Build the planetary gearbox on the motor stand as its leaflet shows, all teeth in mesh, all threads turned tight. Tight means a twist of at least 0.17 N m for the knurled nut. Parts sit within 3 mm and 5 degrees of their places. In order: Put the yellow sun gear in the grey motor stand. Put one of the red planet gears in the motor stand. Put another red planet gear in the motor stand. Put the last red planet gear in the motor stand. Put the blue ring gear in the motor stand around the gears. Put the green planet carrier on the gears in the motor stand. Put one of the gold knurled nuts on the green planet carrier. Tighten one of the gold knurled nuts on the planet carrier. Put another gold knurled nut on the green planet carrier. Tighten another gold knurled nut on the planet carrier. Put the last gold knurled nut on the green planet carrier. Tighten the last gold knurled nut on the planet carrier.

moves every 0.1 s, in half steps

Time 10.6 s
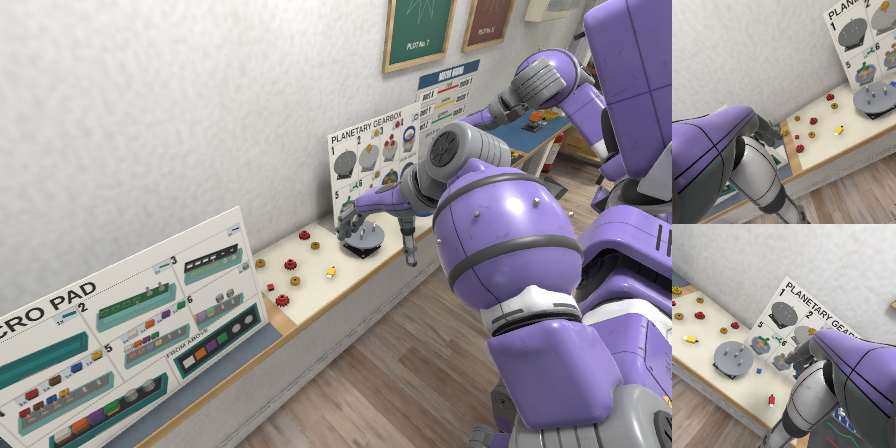C537 R571593431500600500423500564096t515488623i521606624m504606625r487607622e639557471 L520593360499600500577500436096t515512623i521394624m504394625r487393622e550571274

hold
hold
R500504496496500500500
R501510488489502496500
R502516481484504495500e498502501
R505520473476506492500e500500500
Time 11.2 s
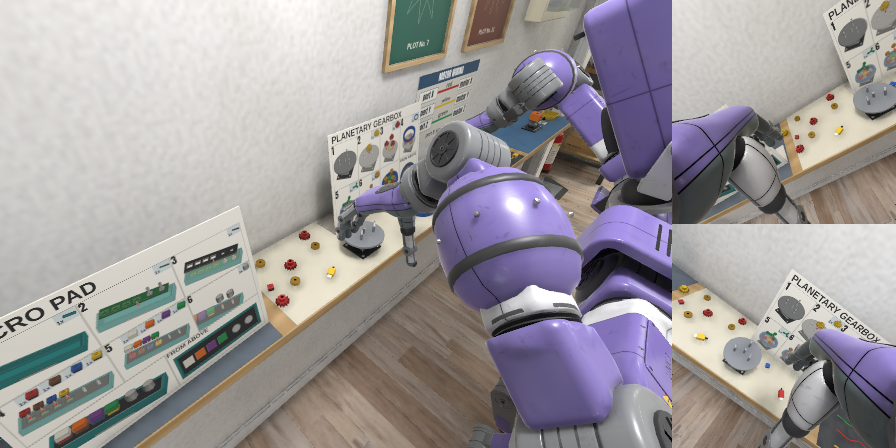C537 R571595428503600491425508565096t515488623i521606624m504606625r487607622e639558471 L520593360500600500577500436096t515512623i521394624m504394625r487393622e550571274

R506522463469508491500e501502502
R507524456461510488500e501504502
R508524449453514485500e501504502
R509520442446520482500e502506504
R508512436443526479500e499506503
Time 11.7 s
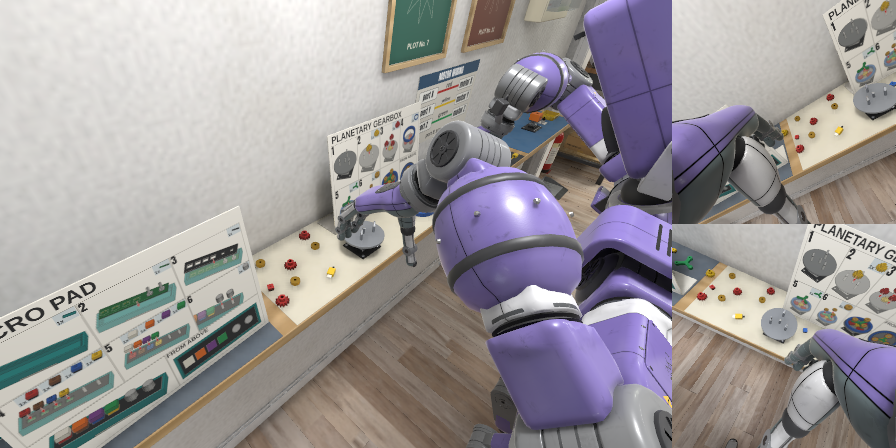C537 R574601412511586450437545564096t515488623i521606624m504606625r487607622e639558472 L520594360500600500577500436096t515512623i521394624m504394625r487393622e550571274

R508504429437530476500e499508503
R503492429432536471500e500510504
R497480430428544467500e500510504
R488466435425550461500e500510504
R474454444422556456500e500510504
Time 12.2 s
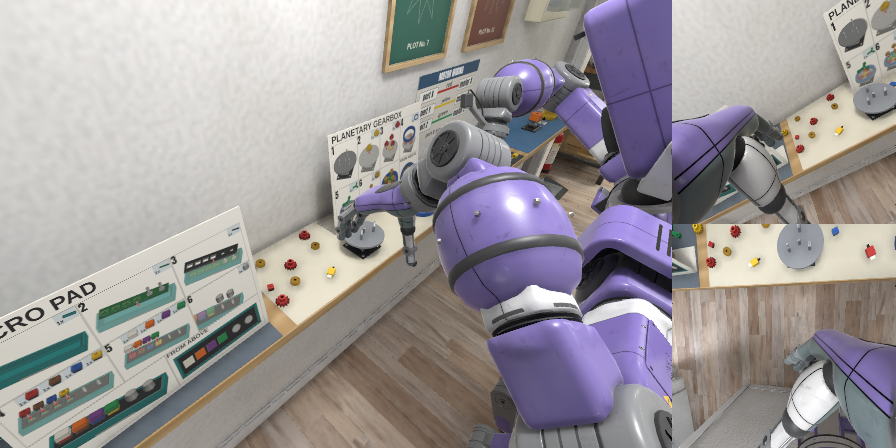C537 R572594392500535406480592534096t515488623i521606624m504606625r487607622e638560472 L520593360499600500577500436096t515512623i521394624m504394625r487393622e550570274

R458446456417562449500e501514506
R443440475417566445500e500512504
R431438496418568438500e501516506
R419440516414570433500e501516506
R415446535414570435500e504520509
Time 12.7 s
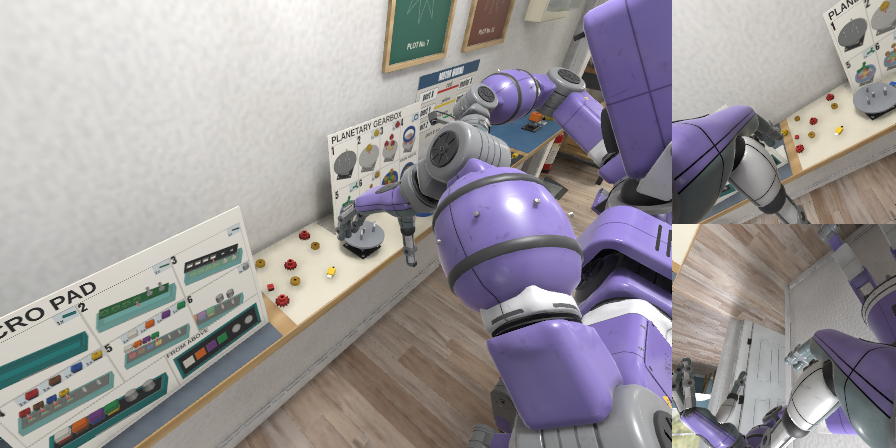C537 R552576390442478421531584455096t515488623i521606624m504606625r487607622e638564474 L520593360499600500577500436096t515512623i521394624m504394625r487393622e550571274

R417452557414570440500e516524514
R426462577412572443500e524530517
R438476595415574446500e534528519
R452492611422574445500
R466508621424570441500
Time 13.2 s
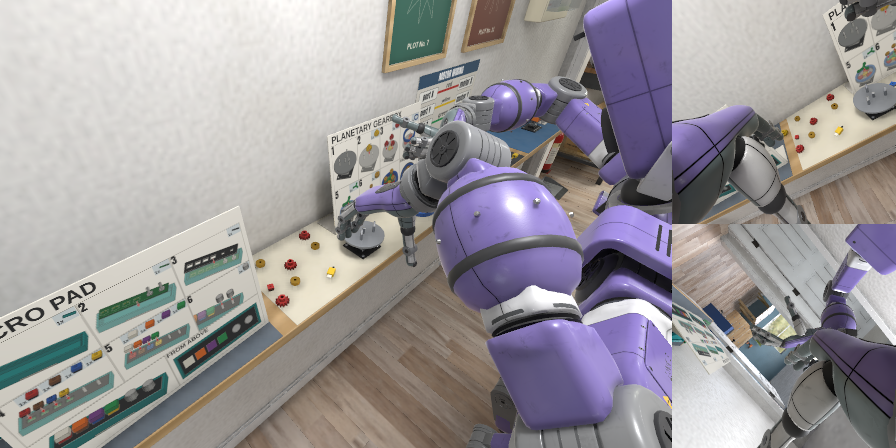C537 R533569417401489495504511401096t515488623i521606624m504606625r487607622e644570477 L520593360500600500577500436096t515512623i521394624m504394625r487393622e550571274

R481526623424566441500
R498540622424566441500e535524512
R516552610428562440500e537524511
R533564595431558441500
R547570577436552442500
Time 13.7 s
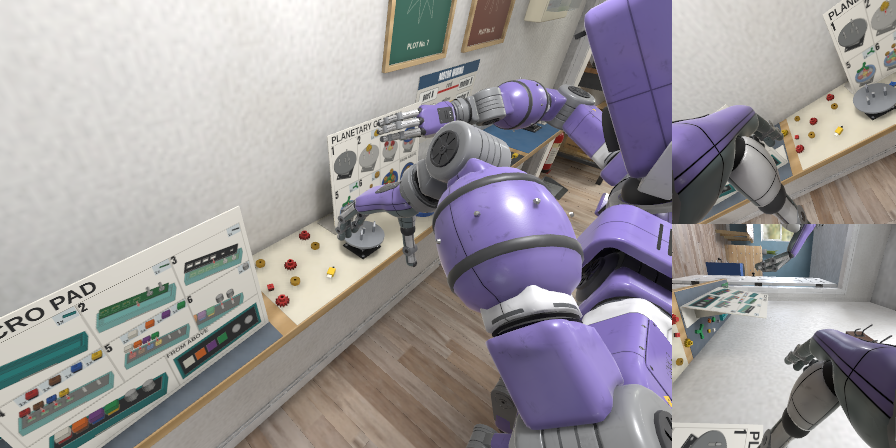C537 R537586447423553535442464427096t515488623i521606624m504606625r487607622e654575480 L520593360500600500577500436096t515512623i521394624m504394625r487393622e550570274

R559570560439548443500e531512505
R567566541445544447500e528512506
R571562525451540451500e524510504
R571550516457534454500e523504502
R569544508463528456500e519502502
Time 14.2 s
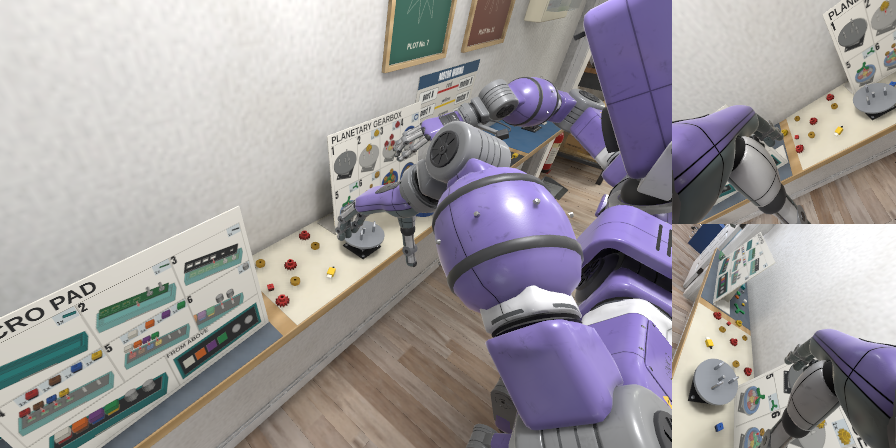C537 R557603455469593519407475472096t515488623i521606624m504606625r487607622e662578481 L520593360500600500577500436096t515512623i521394624m504394625r487393622e550571274

R563536500470524461500e516504501
R556528497474520466500e512506501
R549522496480516472500
R540516496484512477500
R530510497489508483500
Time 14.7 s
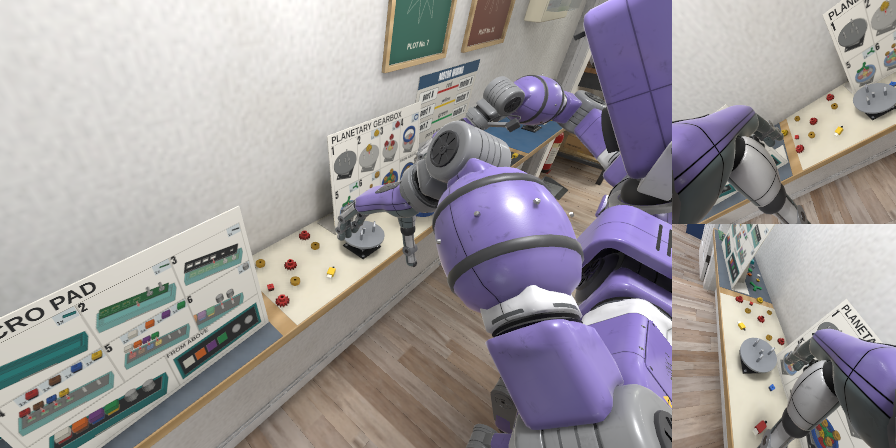C537 R572610454497600502401497490096t515488623i521606624m504606625r487607622e666579481 L520593360500600500577500436096t515512623i521394624m504394625r487393622e550571274

R519506497493506490500
R509502500
R503500501499500498500
hold
hold
hold
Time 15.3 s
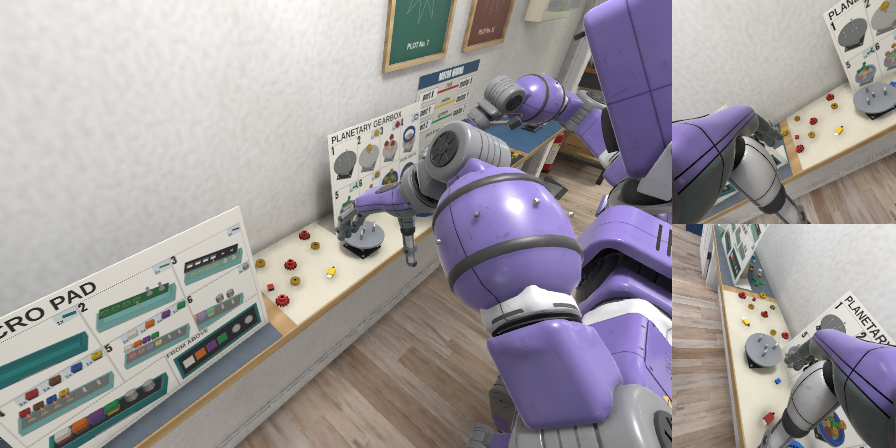C537 R574611454500600500400500492096t515488623i521606624m504606625r487607622e666579481 L520593360500600500577500436096t515512623i521394624m504394625r487393622e550571274

B501502500
B502505500
B503509500
B504512500
B505515500
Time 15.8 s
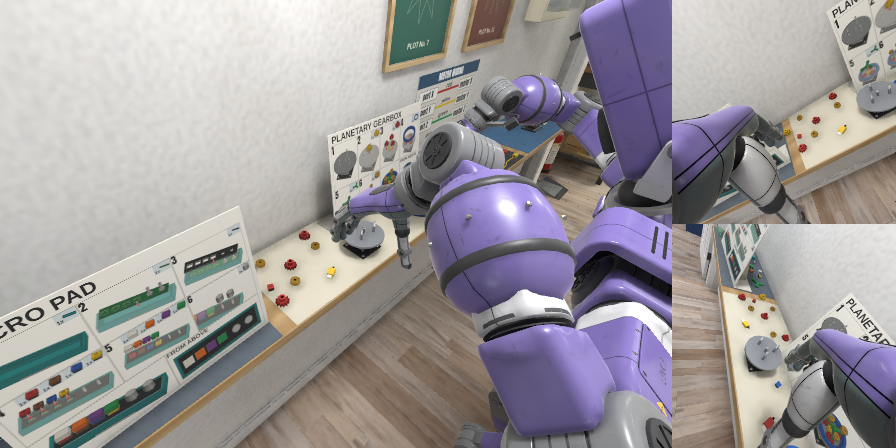C537 R571611452500600500400500492096t515488623i521606624m504606625r487607622e663579480 L517593358499600500577500436096t515512623i521394624m504394625r487393622e547571272

B506518500
B507521500
B509525500
B510527499
B510529499
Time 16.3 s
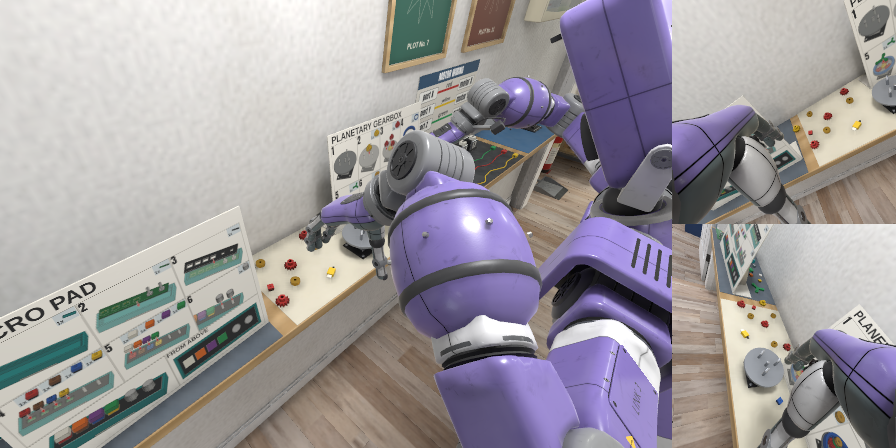C537 R560611445500600500400500492096t515488623i521606624m504606625r487607622e653579473 L506593352499600500577500436096t515512623i521394624m504394625r487393622e536571266

B511532500
B512534500
B512535500
B512536500
B513537500
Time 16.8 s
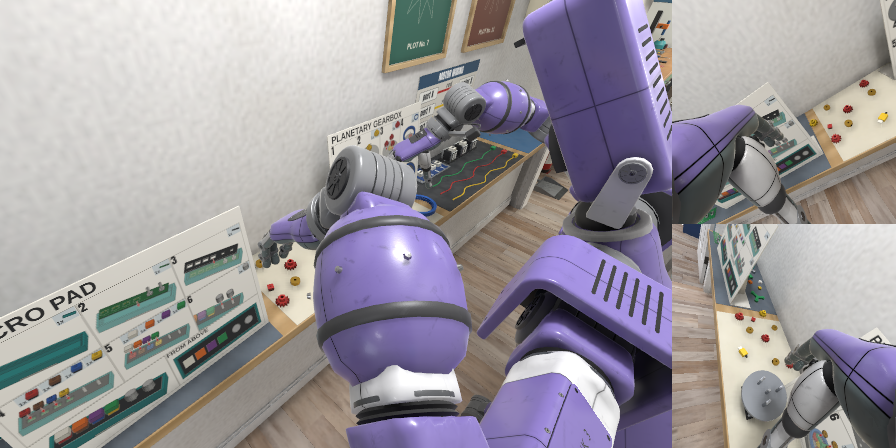C537 R544611435500600500400500492096t515488623i521606624m504606625r487607622e636579463 L490594342500600500576500436096t515512623i521394624m504394625r487393622e520571256

R502500499 B514539499
B514540499
B514539500
B514540500
B513539500
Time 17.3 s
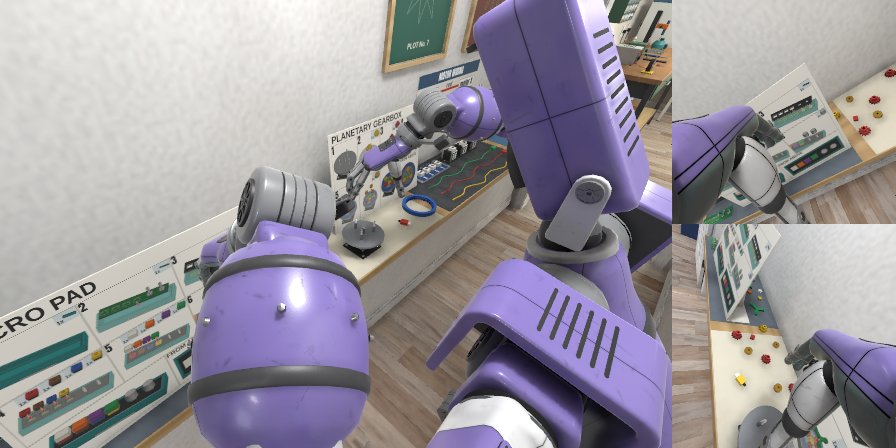C537 R525611424500600500400500492096t515488623i521606624m504606625r487607622e617579452 L471593331500600500576500435096t515512623i521394624m504394625r487393622e500571245

B513539500
B513538500
B513537499
B512535499
B512533500
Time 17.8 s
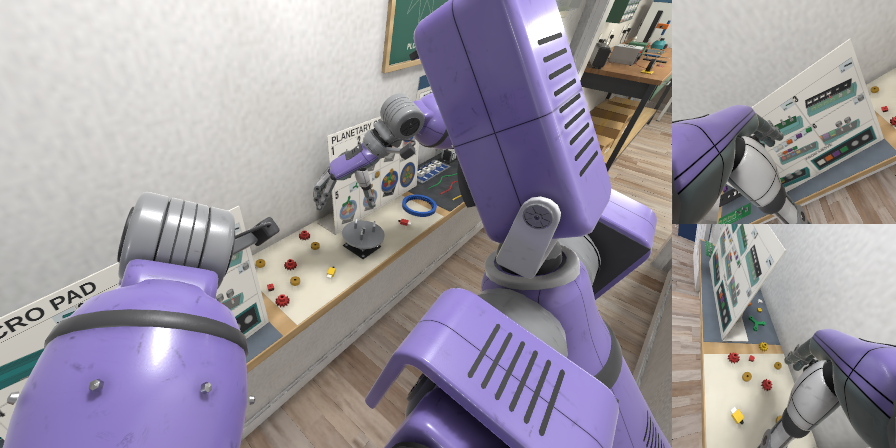C537 R506611413500600500400500492096t515488623i521606624m504606625r487607622e599579441 L452594320500600500576500435096t515512623i521394624m504394625r487393622e481571234

B511531500
B510529500
B509527500
B509525500
B508522500
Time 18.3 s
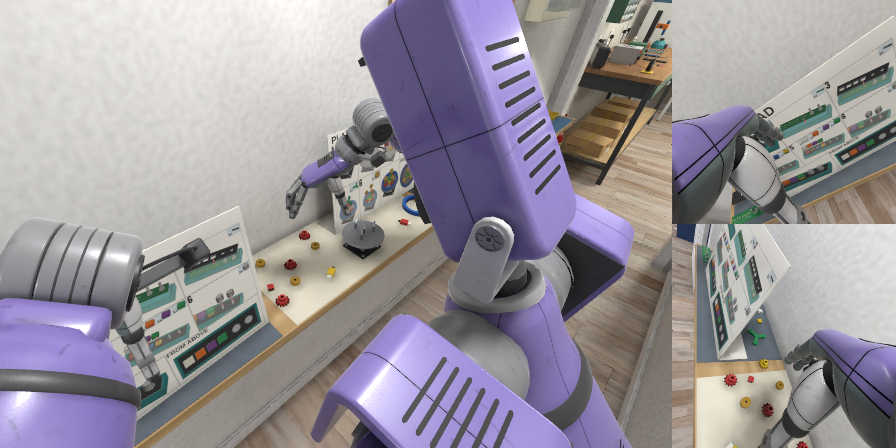C537 R492611405500600500400500492096t515488623i521606624m504606625r487607622e585579432 L438593311500600500576500435096t515512623i521394624m504394625r487393622e467571225

B506519500
B505516500
B504512499
B503508499
B502505500
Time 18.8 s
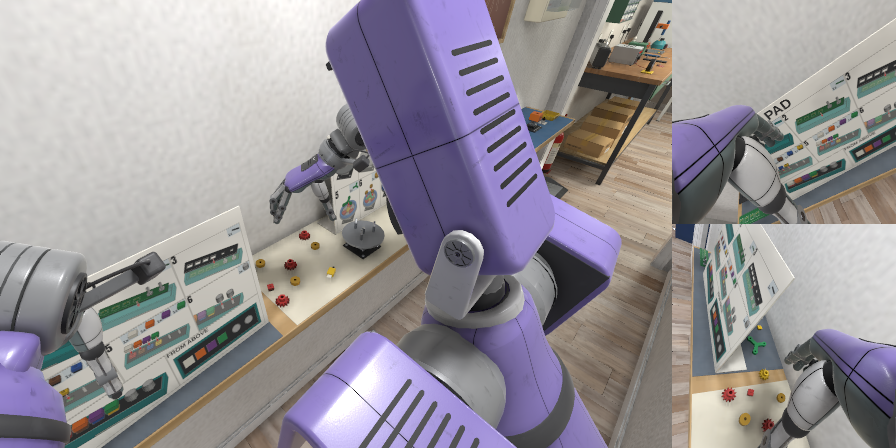C537 R485611401500600500400500492096t515488623i521606624m504606625r487607622e578579428 L431593307500600500576500435096t515512623i521394624m504394625r487393622e460571221

hold
hold
hold
Rm500499500
Ri498500500m500485500r500492501
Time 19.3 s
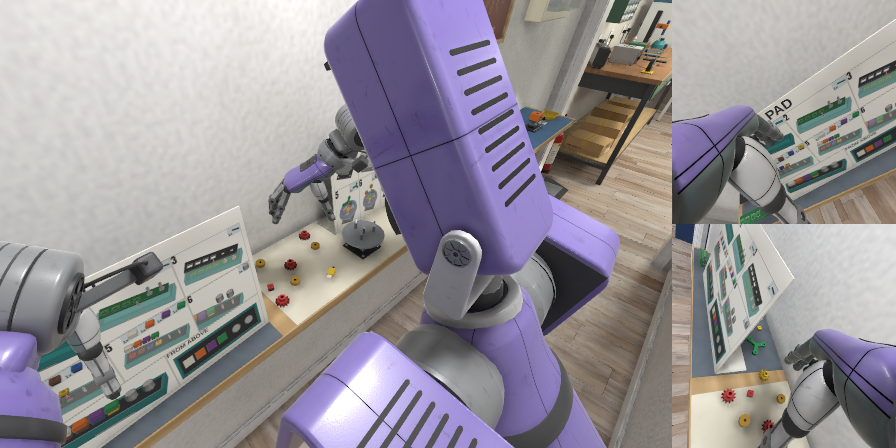C537 R485611400500600500400500492096t515488623i521606624m504606625r487607622e578579428 L431593307500600500576500435096t515512623i521394624m504394625r487393622e460571221

Ri496500500m500453485r500462496
Ri495500500m501444465r502437471
Rm502457453r502446450
Ri498500500m502482464r503471453
Rm501495482r501495472
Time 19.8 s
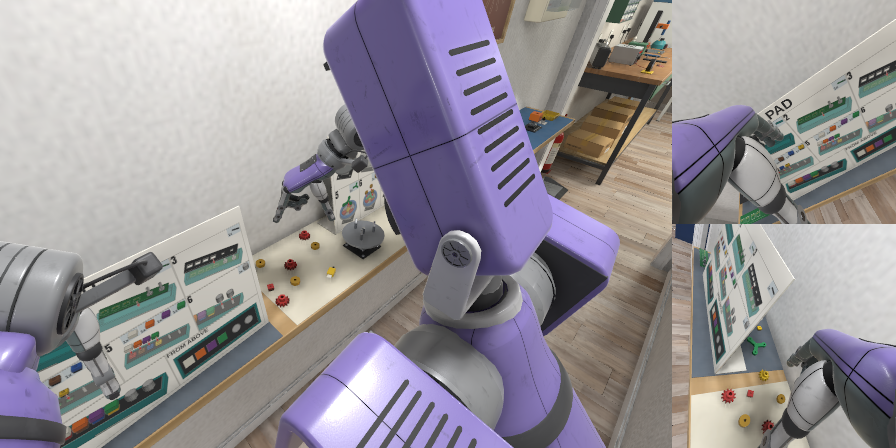C537 R485611400500600500400500492072t515488623i516604624m506545580r490540577e578579428 L431593307500600500576500435096t515512623i521394624m504394625r487393622e460571221

Rm501499494
Rr500501495
R491504500t500505501i500495501r500500498
R475514499t500511501i500489501
R453526499t500512501i500489501
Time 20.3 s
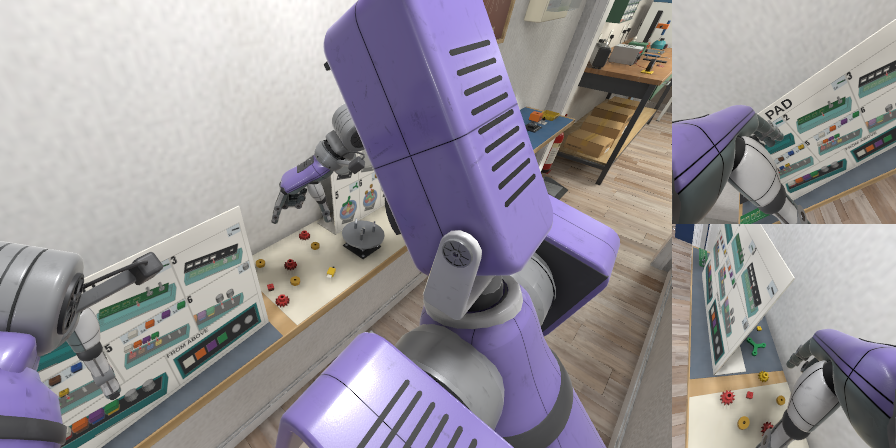C537 R483612400500600500400500492064t515493624i516600625m507544574r490540566e575579428 L431593307499600500576500435096t515512623i521394624m504394625r487393622e460571221

R431536501t500513500i500488500
R415544500t500512500i500487500
R404550500t500513500i500487500
R404556500t500514500i500487500e417516485
R408564499t500512500i500488500
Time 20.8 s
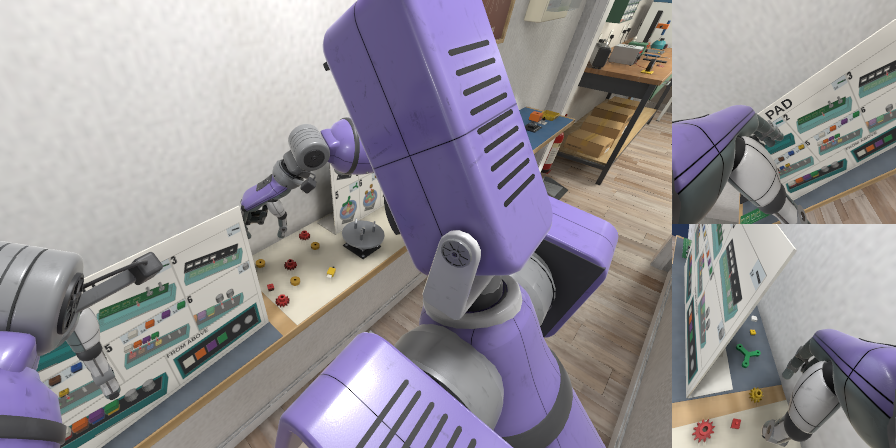C537 R460624400501600500400501492034t515513624i516580625m507544574r490540566e555583426 L431593307499600500576500435096t515512623i521394624m504394625r487393622e460570221

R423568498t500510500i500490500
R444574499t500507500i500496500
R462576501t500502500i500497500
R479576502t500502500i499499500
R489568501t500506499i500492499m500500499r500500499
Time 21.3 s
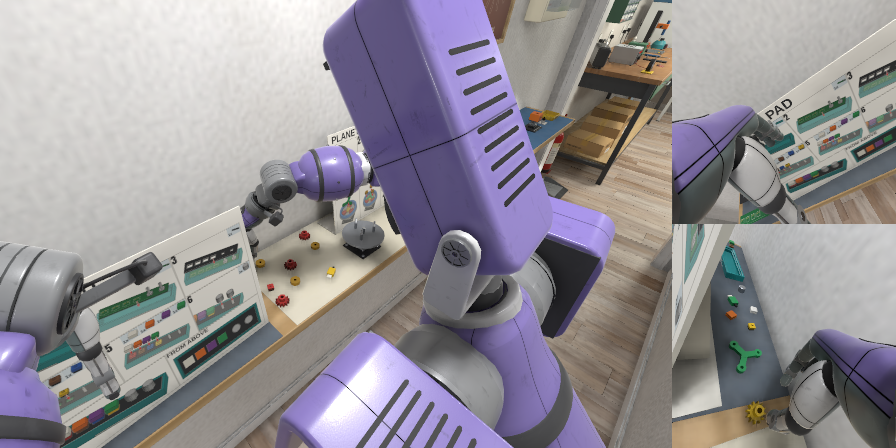C537 R447641400501600500400501492020t515522624i516571625m507544574r490540566e542593422 L431593307499600500576500435096t515512623i521394624m504394625r487393622e460570221

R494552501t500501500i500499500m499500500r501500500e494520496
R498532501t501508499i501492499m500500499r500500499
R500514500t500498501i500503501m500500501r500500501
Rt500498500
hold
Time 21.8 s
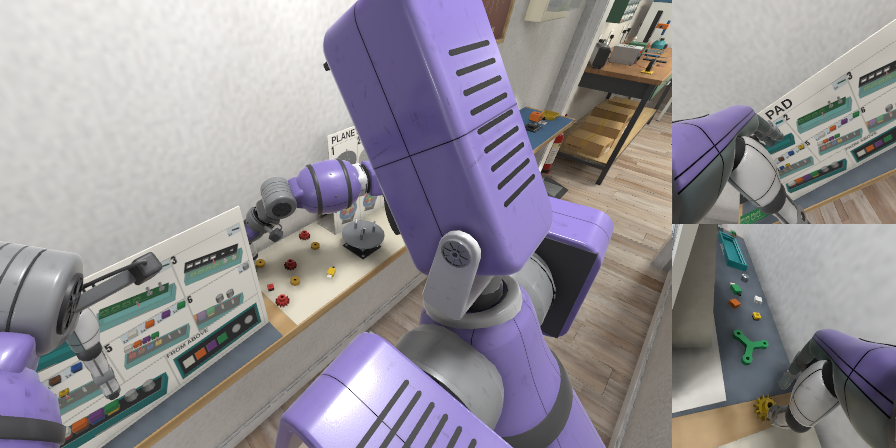C537 R446651400500600500400500492015t515526624i516568626m506544574r490540566e542596422 L431593307500600500576500435096t515512623i521394624m504394625r487393622e460571221

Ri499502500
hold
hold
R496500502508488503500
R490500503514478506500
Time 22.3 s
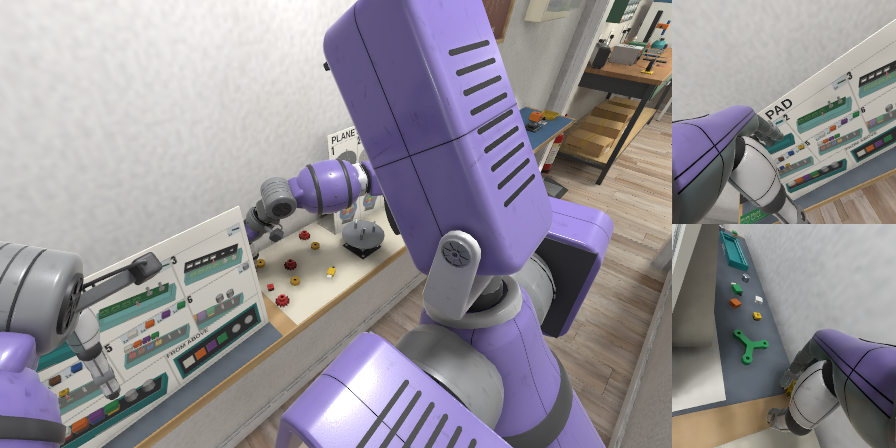C537 R445651400499600502401499489018t515524624i515570626m506544575r490540567e542596422 L431593307500600500576500435096t515512623i521394624m504394625r487393622e460571221

R488502504518474509500
R488502504521472510500
R488502504521470510500
R488502504519472511500
R488502504519472511500
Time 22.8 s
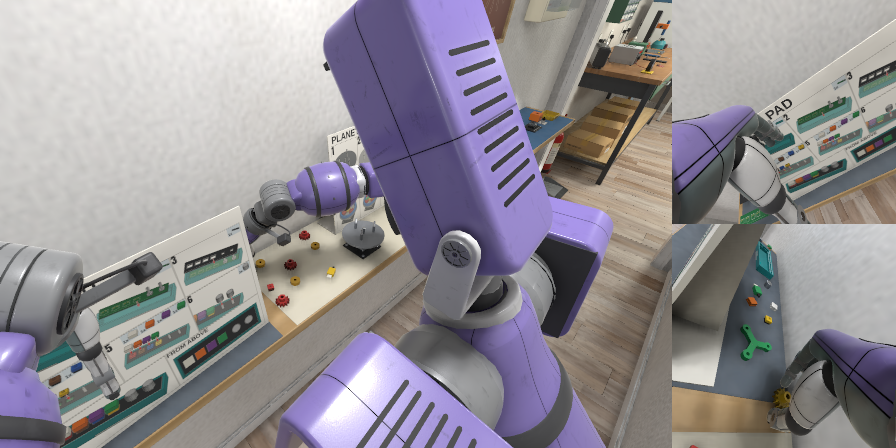C537 R442652402488598518407495463018t515524624i515570626m506544575r490540567e541597421 L431593307500600500576500435096t515512623i521394624m504394625r487393622e460571221

R489502505521472510500
R488504504520472508500
R488504504520472508500
R489502505519472511500e497498499
R489502505519472511500
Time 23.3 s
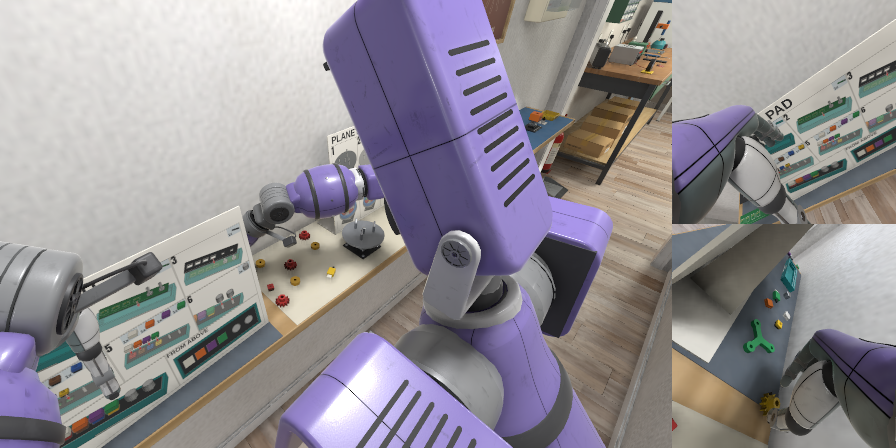C537 R438652403475592530419496442018t515524624i515570626m506544575r490540567e540598421 L431593307500600500576500435096t515512623i521394624m504394625r487393622e460570221

R490502507518474509500
R493504504516478505500
R495502503509488505500
hold
hold
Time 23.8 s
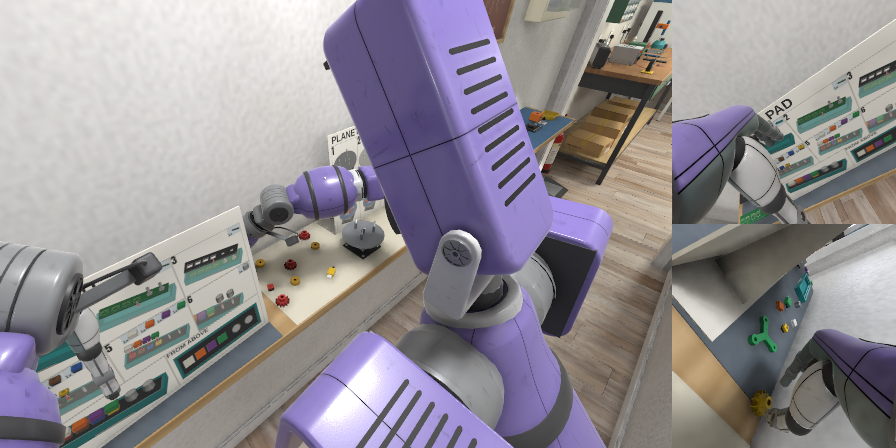C537 R436653405463586535431500427018t515524624i515570626m506544575r490540567e540598421 L431593307500600500576500435096t515512623i521394624m504394625r487393622e460570221

R500500500500500500500
R500502500
R492514502
R485526505
R483530506
R486528507
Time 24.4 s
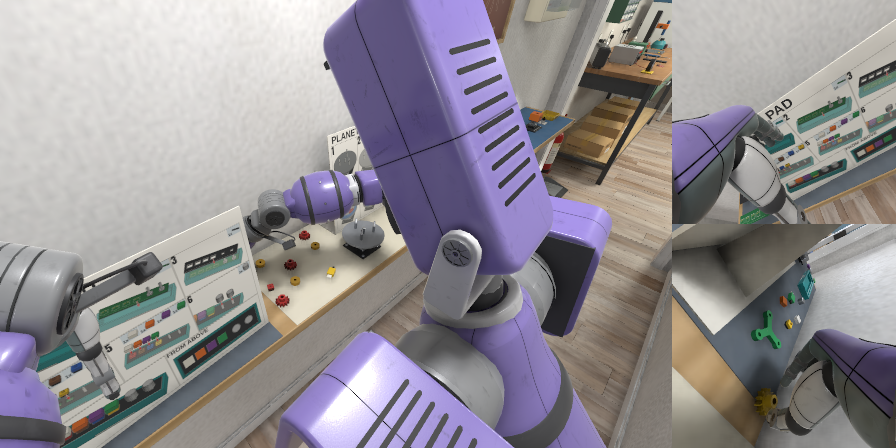C537 R433657406463586535431500427018t515524624i515570626m506544575r490540567e538601419 L431593307500600500576500435096t515512623i521394624m504394625r487393622e460570221

R489522510
R492516506
R497508504
hold
hold
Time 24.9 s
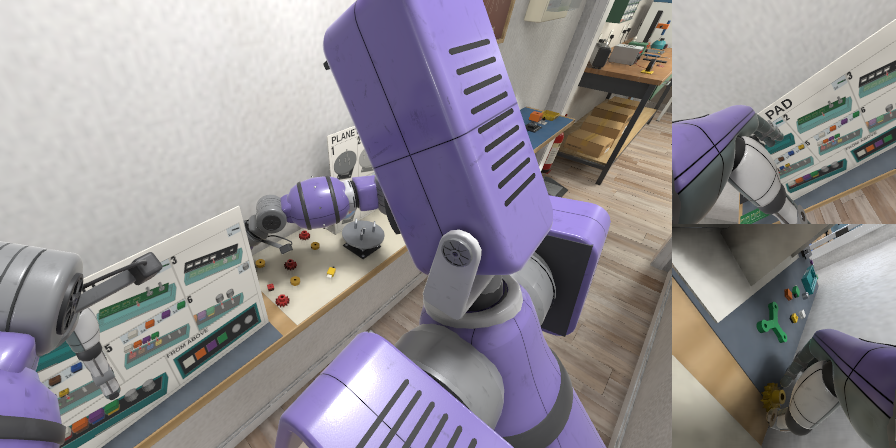C537 R432661407463586535431500427018t515524624i515570626m506544575r490540567e536603418 L431593307500600500576500435096t515512623i521394624m504394625r487393622e460570221

hold
R500500500502498499500t500504500i500494500
hold
R500500500500500500500t500504500i500494500
Rt500504500i501494500
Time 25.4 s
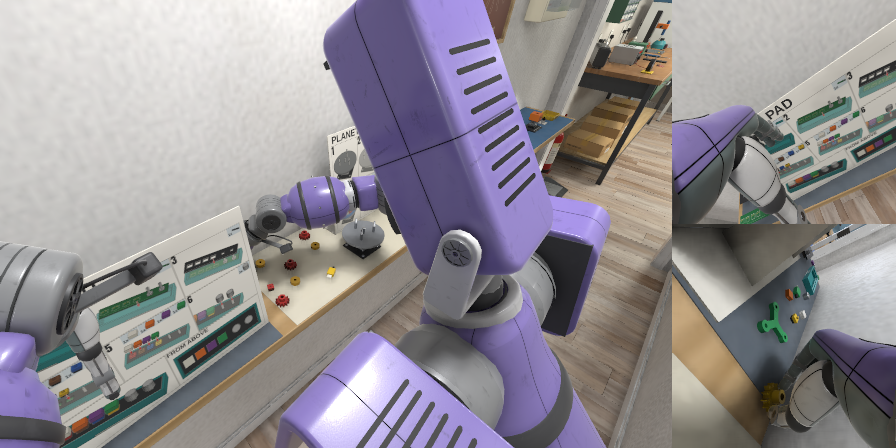C537 R432661407463586535432500427011t515528624i515564626m506544575r490540567e536603418 L431593307500600500576500435096t515512623i521394624m504394625r487393622e460570221

R500500500i501494500
Rt500503500i501494500
Rt500503501i501494500
Rt500499500i500498499
Rt500504499i500495498m500500499r500500499
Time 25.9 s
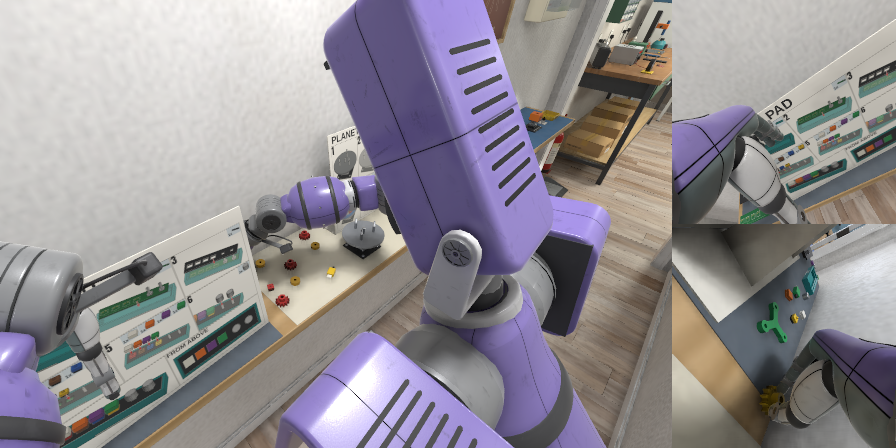C537 R432660407463586535432500427007t515529625i516558626m506544575r490540567e536603418 L431593307500600500576500435096t515512623i521394624m504394625r487393622e460570221

Rt501509497i501491497m500500497r500500497
Rt501513496i502489496
Rm500500497r500500497
Rt501512497i502489496m500500497r500500497
Rm500500497r500500497
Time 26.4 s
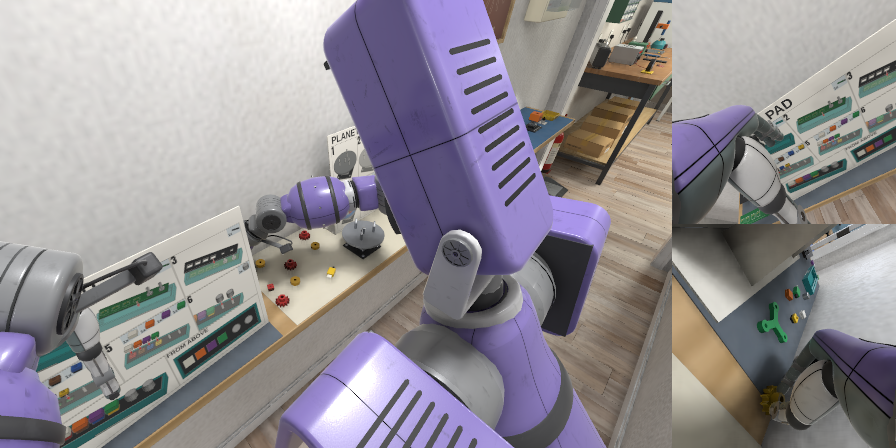C537 R432661407463586535432500427004t515531624i516557625m506544570r490540562e536603418 L431593307500600500576500435096t515512623i521394624m504394625r487393622e460570221

Rm500500497r500500497
Rm500500497r500500497
hold
R505490497500502500500m500500497r500501497
R514474493500504500500
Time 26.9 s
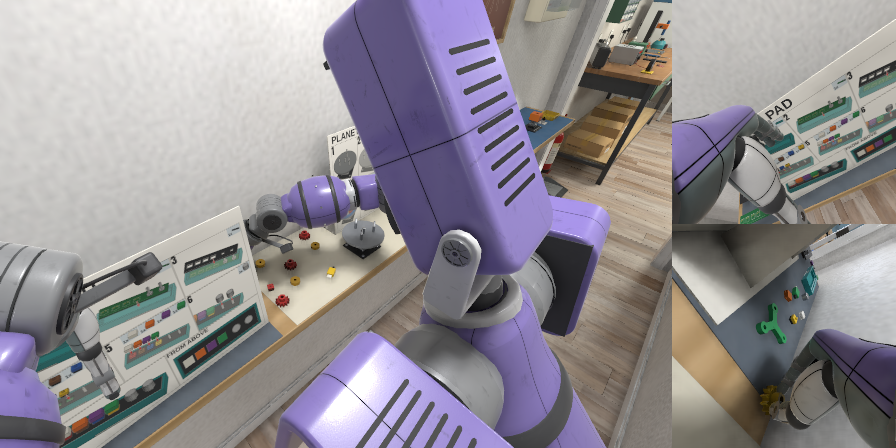C537 R432659407463586536431500428004t515531624i516557625m507544566r490541558e537603418 L431593307500600500576500435096t515512623i521394624m504394625r487393622e460570221

R526454489500506500500m500500497e525464519
R538440486500508500500m500500497r500501499
R547434488500510500500
R557438494500512500500
R570448506499520498500m500501499r500501499
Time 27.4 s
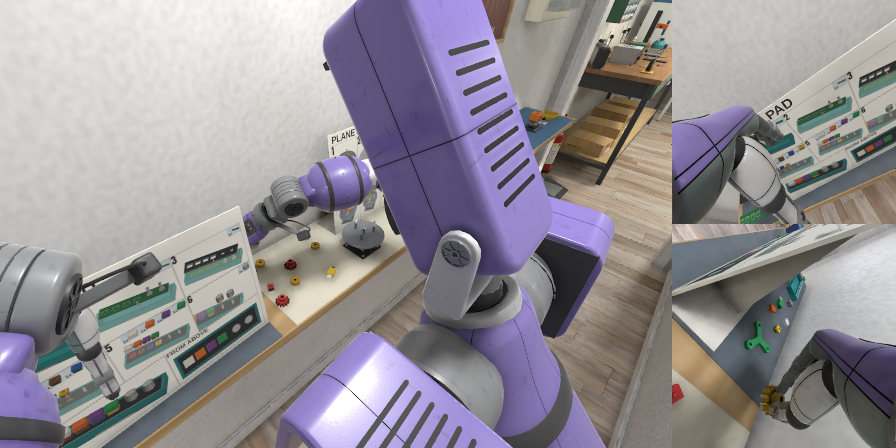C537 R445643404466585540424500435004t515531624i516557625m507544563r490542556e547593424 L431593307500600500576500435096t515512623i521394624m504394625r487393622e460571221

R584462521499532498500
R596474535499540498500
R604480544500544500500
R608484547500546500500e592490510
R608486547499544498500
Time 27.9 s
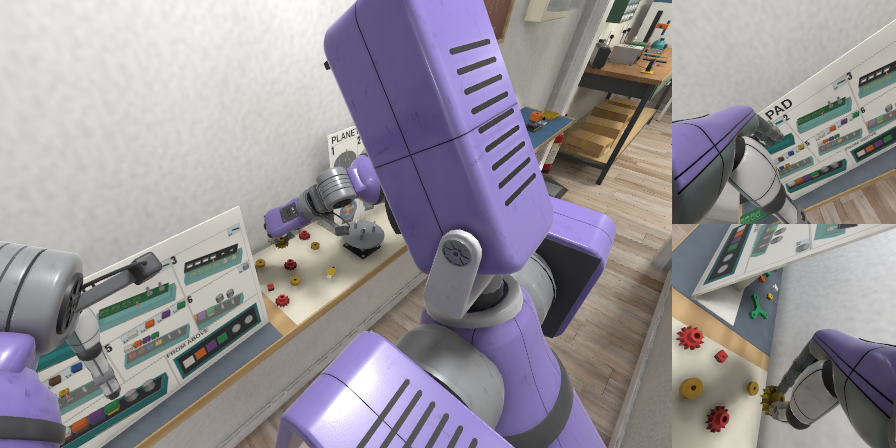C537 R472637415482585549405499467005t515532624i516557625m507545562r490543555e569591429 L431593307500600500576500435096t515512623i521394624m504394625r487393622e460571221

R610486551499544498500
R607490550499544498500
R608488552499546498500
R607488550501544497500
R603490550501542497500
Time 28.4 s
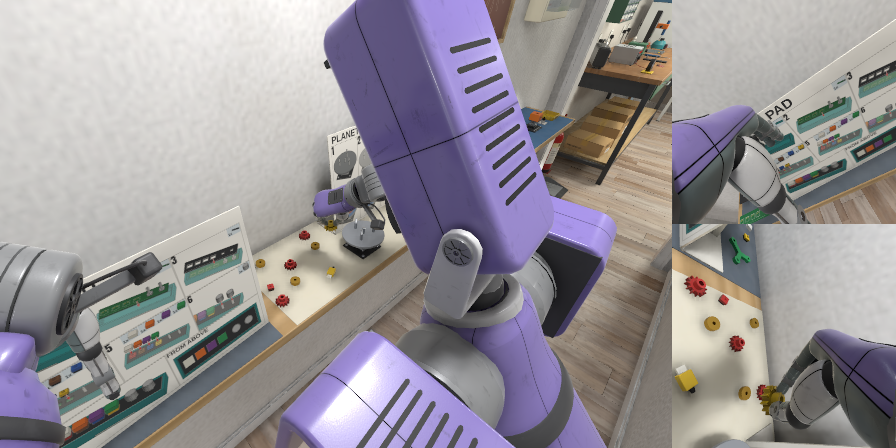C537 R502633428503586552400499507005t515532624i516557625m507545562r490543555e593590426 L431593307500600500576500435096t515512623i521394624m504394625r487393622e460571221

R595494547499542498500
R579504543499534498500
R562514539501520497500
R548520534
R537524529499502498500
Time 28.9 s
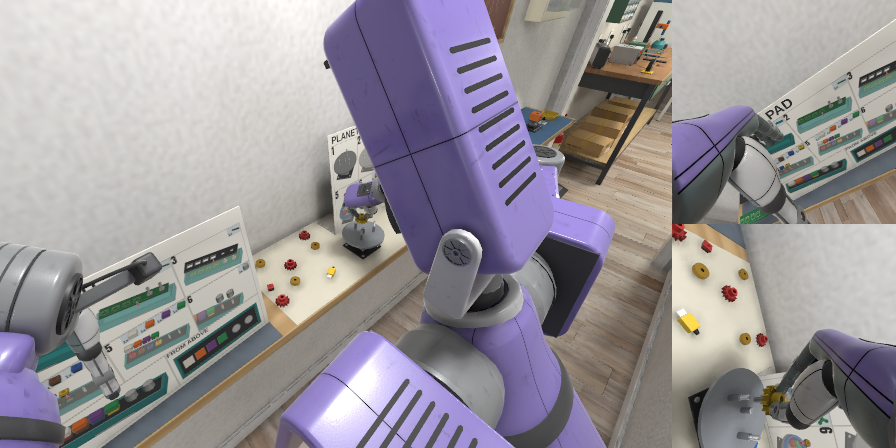C537 R520635438514586550404500527005t515532624i516557625m507545562r490543555e610590420 L431593307500600500576500435096t515512623i521394624m504394625r487393622e460570221

R522518518
R509510509
R501502502
hold
hold
R499504503501500502500
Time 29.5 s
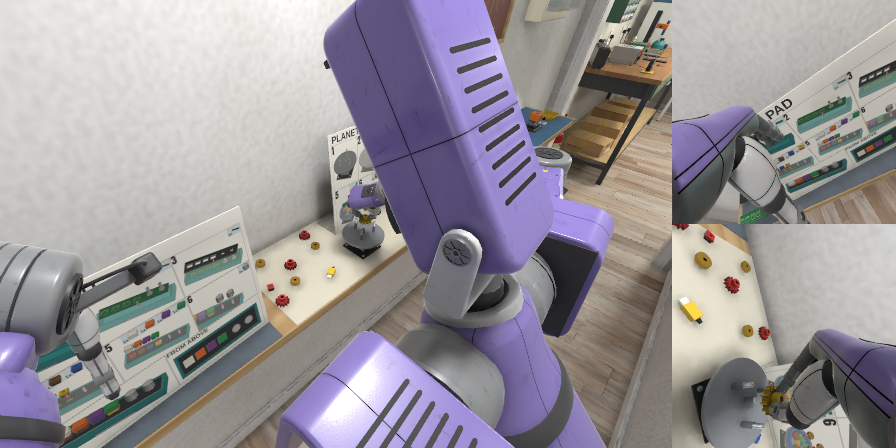C537 R522637440514586549404500527005t515532624i516557625m507545562r490543555e613590418 L431593307500600500576500435096t515512623i521394624m504394625r487393622e460570221

R498508505502500504500
R499516503502500504500
R500522500
R500524500
R500522500
